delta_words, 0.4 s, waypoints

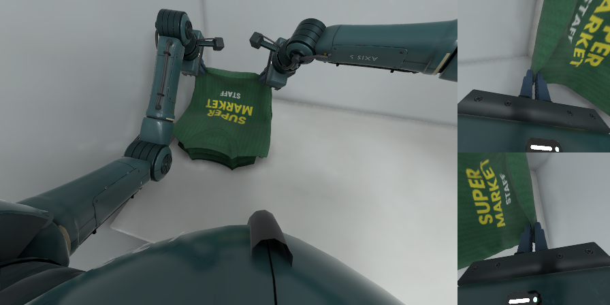R 112 245 543, -21 66 72, 20 -69 69, 7. L -93 244 604, 13 70 70, -20 71 -68, 7. Base. Head 10 48. Camera 1262, 0 74 67, 100 0 0

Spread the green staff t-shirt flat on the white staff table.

R left 7 up 36 near 27 tipaway 1 close 1 L left 6 up 37 near 27 tipaway 1 close 1 B500500500
